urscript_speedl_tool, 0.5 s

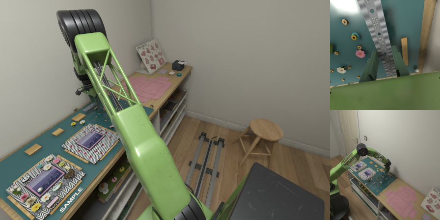R -510 615 840, 0 100 1, -90 -1 43, 33. Base. Camera 671, 0 63 78, 100 0 0

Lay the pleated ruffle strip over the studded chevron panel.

speedl(in_tool([0.173, -0.209, -0.001, 0.00, 0.00, 0.00]), a=5)
rq_move(186)
set_base([0.000, 0.000, 0.000])
